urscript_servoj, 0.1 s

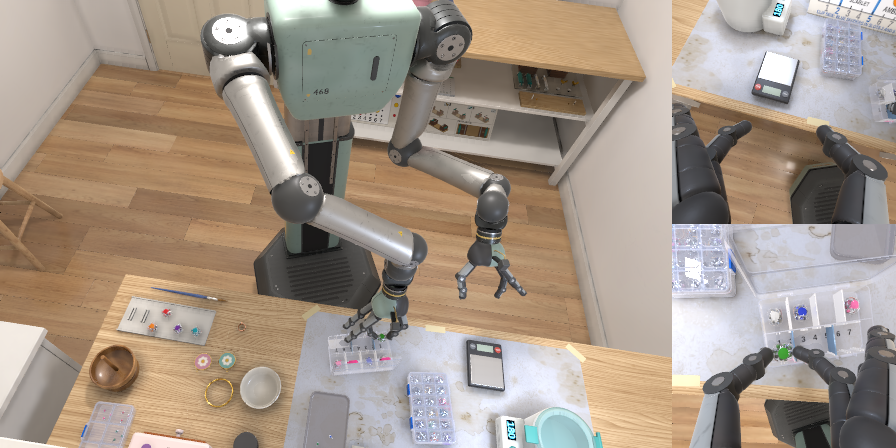R joints 74 -8 -117 65 -65 -27 -92, 545 37 63, 35 -15 -93, -20 -98 8, 22, tips 0 -21 145, 23 94 137, 0 18 147, -23 93 137. L joints -1 -7 33 113 -67 -68 116, 521 301 148, 59 -11 -80, -17 -98 0, 75, tips 0 48 145, 23 -102 130, 0 -45 146, -23 -102 130. Torso joints 841. Base. Camera 910 -250 1159, -54 19 -82, 23 97 7
servoj([1.2854, -0.1455, -2.0499, 1.1387, -1.1331, -0.4672, -1.6021]) # right
rq_move(211) # right
set_thumb([0.000, -0.021, 0.145]) # right
set_index([0.023, 0.094, 0.137]) # right
set_middle([0.000, 0.018, 0.147]) # right
set_ring([-0.023, 0.093, 0.137]) # right
servoj([-0.0162, -0.1177, 0.5799, 1.9779, -1.1751, -1.1913, 2.0261]) # left
rq_move(103) # left
set_thumb([0.000, 0.048, 0.145]) # left
set_index([0.023, -0.102, 0.130]) # left
set_middle([0.000, -0.045, 0.146]) # left
set_ring([-0.023, -0.102, 0.130]) # left
set_torso([0.841])
set_base([0.000, 0.000, 0.0000])

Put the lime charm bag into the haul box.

servoj([1.2740, -0.1538, -2.0578, 1.1140, -1.1188, -0.4642, -1.6159]) # right
rq_move(241) # right
set_thumb([0.000, -0.018, 0.144]) # right
set_index([0.023, 0.093, 0.137]) # right
set_middle([0.000, 0.013, 0.145]) # right
set_thumb([0.000, 0.047, 0.145]) # left
set_index([0.023, -0.103, 0.129]) # left
set_ring([-0.023, -0.103, 0.129]) # left
set_base([0.000, 0.000, 0.0003])
